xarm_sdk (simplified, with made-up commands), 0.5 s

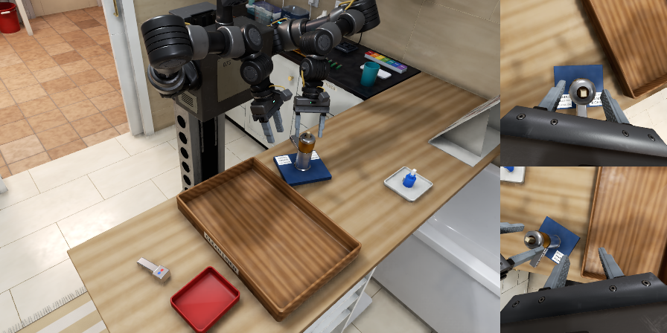R 449 -147 1075, 35 11 -93, 29 -96 0, 54. L 476 -1 1019, 29 -27 -92, -68 -73 0, 66. Base. Camera 999 -842 1728, -51 54 -67, 70 71 5
right.set_servo_cartesian([449.2, -146.5, 1074.5, -179.9, -21.8, 16.8])
right.set_gripper_position(421)
left.set_servo_cartesian([475.6, -0.7, 1018.6, -179.9, -23.4, -43.2])
left.set_gripper_position(512)
base.move(0.0, 0.0, 0.0)

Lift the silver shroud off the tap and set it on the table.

right.set_servo_cartesian([449.0, -146.5, 1074.7, -179.9, -21.8, 16.8])
left.set_servo_cartesian([475.7, -0.7, 1011.2, -180.0, -23.5, -43.1])
left.set_gripper_position(203)
base.move(0.1, 0.0, 0.0)
